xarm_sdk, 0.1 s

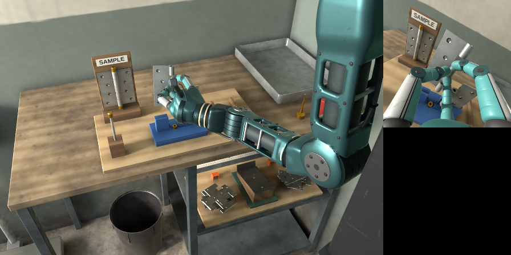R 500 44 175, 99 -10 -9, -11 -99 -10, 10, tips 0 -2 145, 16 9 152, -16 9 152. Base. Camera -194 428 698, 64 -42 -64, -56 -83 -2
arm.set_servo_cartesian([500.2, 44.0, 174.5, -133.2, -82.4, -53.0])
arm.set_gripper_position(55)
arm.move_thumb(0.0, -1.5, 145.3)
arm.move_index(16.3, 9.4, 152.2)
arm.move_middle(-16.4, 9.5, 152.5)
base.move(0.0, 0.0, 0.0)

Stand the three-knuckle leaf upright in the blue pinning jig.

arm.set_servo_cartesian([493.6, 45.2, 158.4, -148.1, -88.2, -35.2])
arm.set_gripper_position(0)
arm.move_thumb(0.0, -1.4, 145.7)
arm.move_index(-9.8, -1.6, 136.2)
arm.move_middle(10.5, -2.5, 135.5)
